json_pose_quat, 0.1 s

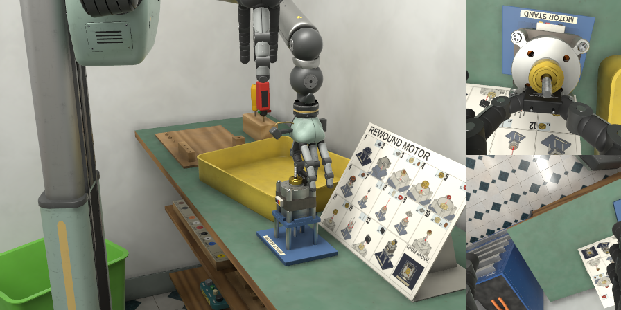R 362 -561 1349, 0 0 -100, 0 100 0, 126, tips 0 -75 145, 23 74 147, 0 74 147, -23 74 147. L 485 -107 989, 0 -1 -100, -38 92 -1, 23, tips 0 20 142, 23 -78 145, 0 -20 145, -23 -78 145. Base. Camera 321 -1525 1528, -1 95 -32, 100 0 -3
{"right": {"position": [0.362, -0.561, 1.349], "rotation": [0.001, 0.000, -1.000, -0.001], "gripper": 0.126, "thumb": [0.000, -0.075, 0.145], "index": [0.023, 0.074, 0.147], "middle": [0.000, 0.074, 0.147], "ring": [-0.023, 0.074, 0.147]}, "left": {"position": [0.485, -0.107, 0.989], "rotation": [0.004, 0.194, -0.981, 0.007], "gripper": 0.023, "thumb": [0.000, 0.020, 0.142], "index": [0.023, -0.078, 0.145], "middle": [0.000, -0.020, 0.145], "ring": [-0.023, -0.078, 0.145]}, "base": [0.000, 0.000, 0.000]}

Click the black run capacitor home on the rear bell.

{"right": {"rotation": [0.001, 0.000, -1.000, 0.000]}, "left": {"position": [0.485, -0.107, 0.987], "rotation": [0.004, 0.194, -0.981, 0.003], "gripper": 0.008, "thumb": [0.000, -0.013, 0.123], "middle": [0.000, 0.030, 0.109]}}
